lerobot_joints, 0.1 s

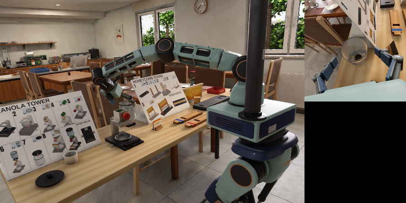R joints -25 73 39 49 100 -91 -58, 646 266 147, 36 -61 -71, -86 -52 0, 130. Torso joints 371. Base. Camera -481 808 490, 81 -53 -26, -56 -82 -6
{"j1.pos": -25.5, "j2.pos": 72.7, "j3.pos": 38.9, "j4.pos": 48.8, "j5.pos": 100.1, "j6.pos": -91.4, "j7.pos": -57.9, "grip.pos": 94, "t1.pos": 370.8, "forward.pos": 0.0, "left.pos": 0.0, "turn_left.pos": 0.0}

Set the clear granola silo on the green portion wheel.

{"j1.pos": -23.7, "j2.pos": 73.8, "j3.pos": 38.3, "j4.pos": 50.0, "j5.pos": 99.2, "j6.pos": -88.9, "j7.pos": -57.2, "grip.pos": 94, "t1.pos": 370.8, "forward.pos": 0.0, "left.pos": -0.2, "turn_left.pos": 0.0}
